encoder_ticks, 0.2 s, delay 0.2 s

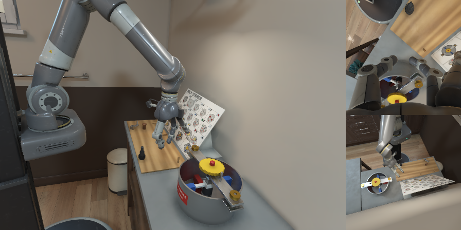R joints -3 18 -44 119 0 57 -85, 419 -259 158, -1 -1 -100, 94 35 -1, 30, tips 0 -28 175, 30 124 157, 0 25 178, -30 125 157. Torso joints 779. Camera 24 -788 525, 58 73 -36, 80 -59 9
2012,2247,1553,3406,2044,2698,1086,30,0,-28,175,30,124,157,0,25,178,-30,125,157,779

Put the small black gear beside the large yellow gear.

1880,2152,1565,3568,2015,2581,1285,30,0,-28,175,30,125,157,0,25,178,-30,124,157,778
